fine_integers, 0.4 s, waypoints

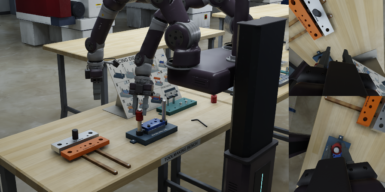R 279 191 127, -20 33 -92, 87 50 -1, 31. L 453 277 185, 1 0 -100, 80 -60 1, 42. Base. Camera -800 1281 736, 66 -68 -33, -72 -69 0
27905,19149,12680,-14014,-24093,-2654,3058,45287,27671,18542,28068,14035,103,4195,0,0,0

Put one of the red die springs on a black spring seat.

27928,19190,7906,-14105,-23983,-2778,0,45280,27704,18528,28053,14135,66,4195,-33,19,2
